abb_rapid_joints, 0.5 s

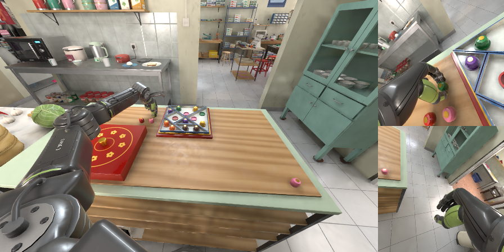R joints 103 105 -59 127 -88 96 -146, 289 -445 229, 0 0 -100, 97 -25 0, 15, tips 15 32 125, 21 62 125, 4 62 125, -12 62 122, -27 64 109. L joints 81 59 -79 58 64 -59 36, 607 546 29, -1 0 -100, -86 -52 1, 23, tips 15 -28 125, 24 -66 126, 6 -66 125, -10 -40 66, -21 -39 59. Torso joints 315. Base. Head 27 39. Camera 97 39 475, 70 36 -62, 46 -89 0
T_ROB_R: MoveAbsJ [102.7,105.4,-59.3,126.5,-88.3,96.4,-145.8], vmax, fine, tool0;
T_ROB_R: g_MoveTo 15.0;
T_ROB_R: Set_thumb [15.0,31.8,124.6];
T_ROB_R: Set_index [21.0,61.6,125.1];
T_ROB_R: Set_middle [4.0,62.0,125.1];
T_ROB_R: Set_ring [-12.5,62.2,121.9];
T_ROB_R: Set_little [-27.3,64.3,109.5];
T_ROB_L: MoveAbsJ [80.7,59.0,-79.1,58.5,64.0,-59.0,35.8], vmax, fine, tool0;
T_ROB_L: g_MoveTo 23.4;
T_ROB_L: Set_thumb [15.2,-27.5,124.5];
T_ROB_L: Set_index [23.8,-65.5,125.6];
T_ROB_L: Set_middle [5.9,-66.3,125.1];
T_ROB_L: Set_ring [-9.8,-40.3,65.7];
T_ROB_L: Set_little [-20.9,-38.9,59.2];
Set_torso [314.6];
Set_base [0.0,0.0,0.0];
Set_head [27.1,38.5];

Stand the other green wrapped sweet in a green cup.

T_ROB_R: g_MoveTo 14.7;
T_ROB_R: Set_index [21.0,62.3,125.3];
T_ROB_R: Set_middle [4.1,61.2,125.6];
T_ROB_L: MoveAbsJ [82.1,59.3,-78.6,59.7,63.4,-60.7,36.2], vmax, fine, tool0;
T_ROB_L: g_MoveTo 7.3;
T_ROB_L: Set_thumb [15.7,-32.5,123.0];
T_ROB_L: Set_index [23.5,-60.1,124.5];
T_ROB_L: Set_middle [5.9,-63.7,124.0];
T_ROB_L: Set_ring [-9.8,-40.1,60.3];
T_ROB_L: Set_little [-21.0,-39.2,54.5];
Set_head [27.2,38.5];
